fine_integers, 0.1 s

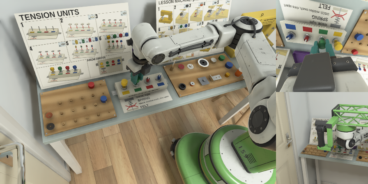R 507 -399 67, 0 0 -100, 92 38 0, 25. Base. Camera 722 42 704, -26 -49 -83, -95 30 12
50748,-39870,6677,17470,26074,49,2512,0,0,0

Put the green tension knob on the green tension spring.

50767,-39924,6549,23711,20551,39,1920,-19,-7,1
